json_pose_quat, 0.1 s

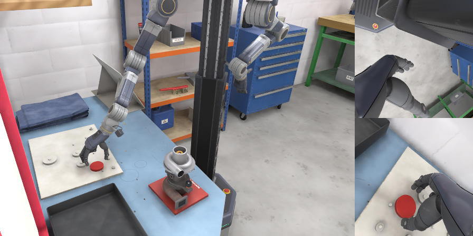R 520 -363 56, 2 -1 -100, 72 -69 2, 69, tips 15 5 124, 24 89 125, 6 90 125, -10 40 66, -21 39 60. L -147 185 268, -91 39 -14, -2 29 96, 96, tips 15 12 123, 21 -106 124, 4 -106 125, -13 -107 122, -28 -104 102. Base. Camera 1377 268 869, -83 -25 -50, -31 95 3
{"right": {"position": [0.520, -0.363, 0.056], "rotation": [0.010, 0.920, 0.391, 0.005], "gripper": 0.069, "thumb": [0.015, 0.005, 0.124], "index": [0.024, 0.089, 0.125], "middle": [0.006, 0.090, 0.125], "ring": [-0.010, 0.040, 0.066], "little": [-0.021, 0.039, 0.060]}, "left": {"position": [-0.147, 0.185, 0.268], "rotation": [0.429, 0.331, -0.678, -0.497], "gripper": 0.096, "thumb": [0.015, 0.012, 0.123], "index": [0.021, -0.106, 0.124], "middle": [0.004, -0.106, 0.125], "ring": [-0.013, -0.107, 0.122], "little": [-0.028, -0.104, 0.102]}, "base": [0.000, 0.000, 0.000]}

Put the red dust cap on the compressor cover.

{"right": {"position": [0.519, -0.365, 0.040], "rotation": [0.010, 0.919, 0.394, 0.005], "gripper": 0.068, "middle": [0.006, 0.089, 0.125]}, "left": {"position": [-0.147, 0.184, 0.268], "rotation": [0.428, 0.331, -0.679, -0.496]}}
